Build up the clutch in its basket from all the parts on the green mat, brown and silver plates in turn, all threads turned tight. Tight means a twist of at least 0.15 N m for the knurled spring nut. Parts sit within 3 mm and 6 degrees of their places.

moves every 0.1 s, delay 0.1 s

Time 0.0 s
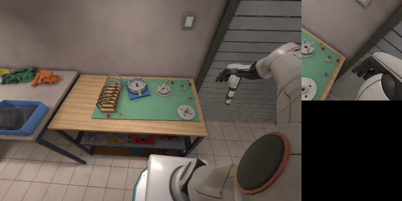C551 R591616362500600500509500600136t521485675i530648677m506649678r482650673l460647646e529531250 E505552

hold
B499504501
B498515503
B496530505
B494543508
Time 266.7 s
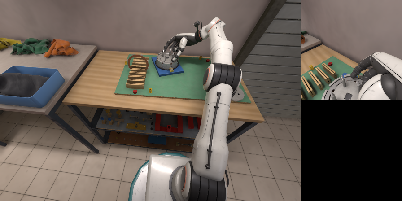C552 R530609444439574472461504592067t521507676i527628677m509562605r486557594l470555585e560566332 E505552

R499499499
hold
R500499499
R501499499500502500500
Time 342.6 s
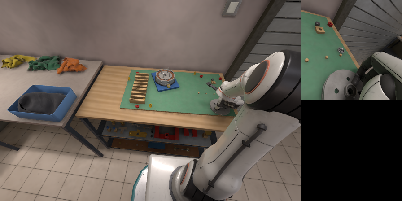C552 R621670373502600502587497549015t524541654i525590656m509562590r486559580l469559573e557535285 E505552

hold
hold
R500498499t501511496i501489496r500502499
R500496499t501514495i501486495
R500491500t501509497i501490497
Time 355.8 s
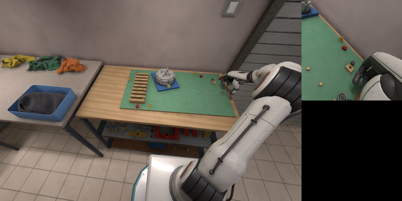C552 R635662410499600505479495598024t524535655i524599656m509562606r486557594l469555585e584557305 E505552

R500511499500501499500t500503499i500497499r500500499l501500499
R499514499t501507498i501493498m500500496r500501496l500501497
R498513500t500499500i500498500m500500501r499500500l500500501
R500511500i500502501r500500502l500500502
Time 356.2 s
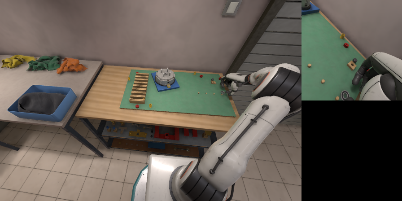C552 R635667409500600505480495598017t524540653i524595655m509562604r486557592l470556583e585558306 E505552

R500509499
R499506499t500498501
R499502499
hold
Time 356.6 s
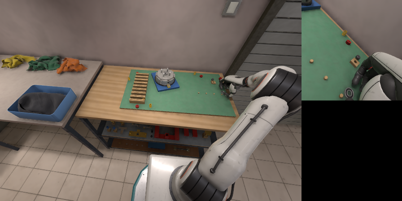C552 R635672410500600505480495598021t524537654i524596656m509562606r486557594l470556585e586560307 E505552

hold
Rt501506500i500495500
hold
Ri500495500
Ri501495500
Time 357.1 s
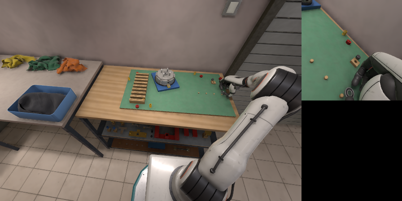C552 R635672410500600505480495598014t525542655i524593656m509562605r486557594l470556585e586560307 E505552

Ri501495500
Rt500501500i501495500
Rt500503500i500495500
Rt500504500i500495500
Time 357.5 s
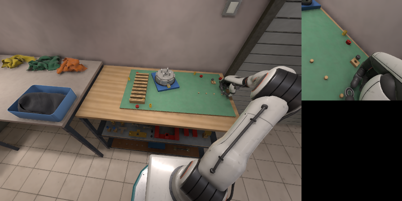C552 R635672410500600505480495598009t525544655i525586657m509562605r486557594l470556585e586560307 E505552

Rt499504500i500495500
Rt500501499i500498499r500500499l500500499
Rt501503497i501496497m500500497r500500497l500500497
Rt501505497i501494496m500499495r500500496l501501496
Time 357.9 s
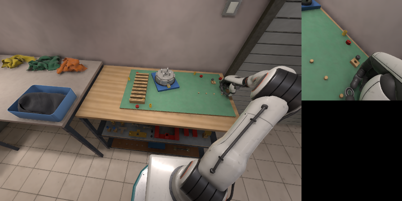C552 R635672410500600505480495598008t524544655i525585657m509562605r486557593l469556584e586560307 E505552

Rr500500496l501501496
Rt500507498i501494498m500500495r500500496l501501496
Rm500500495r500500496l501501497
Rm500500496r500501496l501501497
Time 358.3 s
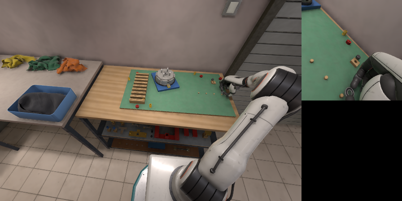C552 R635672410500600505480495598008t524544655i525585657m509562598r486557587l470557578e586560307 E505552

Ri501493497m500500496r500501496l500501497
R499497500m500500496r499501496l500501497
R499493500t501507497m500500496r499501496l500501497
R498485500m500501496l500501497
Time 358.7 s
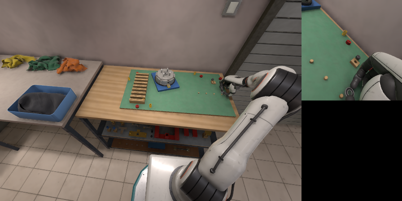C552 R635671410500600505480495598008t524544655i525585657m509561592r486558582l470559574e585560307 E505552

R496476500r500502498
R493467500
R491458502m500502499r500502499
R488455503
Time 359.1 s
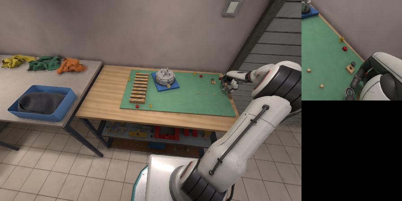C552 R633660410500600505480495598008t524544655i525585657m509563590r486560580l469559573e583556305 E505552

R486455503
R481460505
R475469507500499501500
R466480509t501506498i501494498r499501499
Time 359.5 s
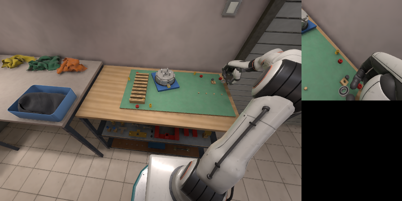C552 R633642409500600505481495598002t525549653i526580655m509564589r486561580l469559572e582549297 E505552

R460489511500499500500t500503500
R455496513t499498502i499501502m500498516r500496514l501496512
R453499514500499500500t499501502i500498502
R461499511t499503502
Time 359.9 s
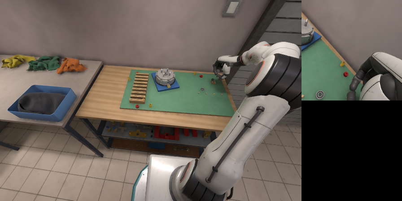C552 R606638418500600505479495598000t524551654i526578656m509562602r486557591l470555582e566544300 E505552

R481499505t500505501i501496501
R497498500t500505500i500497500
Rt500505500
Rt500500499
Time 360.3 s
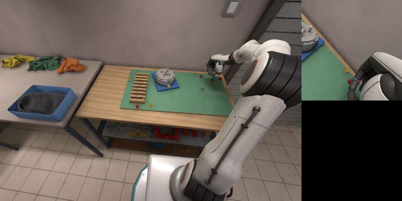C552 R604640417500600505479495598000t524557655i526575657m509562605r486557594l470555584e566546296 E505552

R500499499t501501499i501497499r500500499
R499497499t500498499i500500499
R500495499t500492500i499509500r500501500
R500492499t500485502i498517500r500500501
R500489499t500486500i498516500
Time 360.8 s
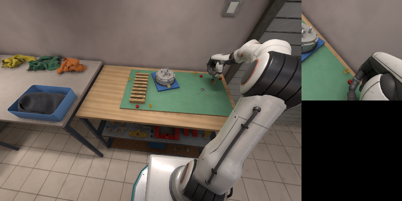C552 R604639417500600505479495598000t524551654i526580657m509562605r486557593l470555584e566545296 E505552

R499487499t500492501
R499487499t500497499
R500489499
R500492499
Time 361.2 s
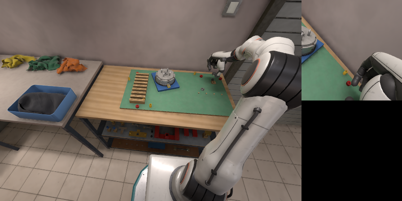C552 R604634416500600505479495598016t524540655i525593657m509562605r486557594l470555584e565545295 E505552

R500496499
hold
hold
hold
R499504499500501500500
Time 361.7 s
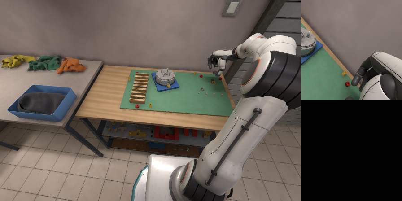C552 R604633416500600505479495598017t524540654i524593657m509562605r486557594l470555584e565545295 E505552

R499510498500502500500t499497500i499503500
R498519498500504500500
R498526497500506500500t500498500
R497534496500507500500i500501500
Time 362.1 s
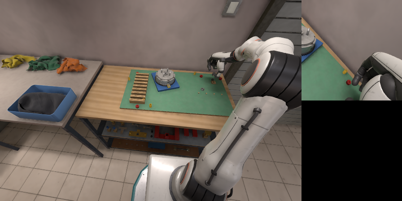C552 R604637416500600505483495598020t524537654i524595657m509562605r486557594l470555584e565545295 E505552

R497538496501508500500
R497538497501507499500
R497534497500506499500
R498527497500504500500
